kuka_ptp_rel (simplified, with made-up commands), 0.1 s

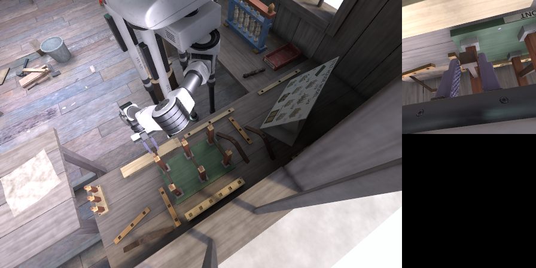R joints 54 108 120 124 102 95 15, 274 -398 107, 65 -12 -75, 19 98 0, 28. Torso joints 667. Base. Camera 713 -411 956, -35 26 -90, 68 73 -6

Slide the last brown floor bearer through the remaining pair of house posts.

PTP_REL {A1 0.17, A2 -0.11, A3 -0.02, A4 -0.07, A5 -0.04, A6 0.08, A7 -0.10}
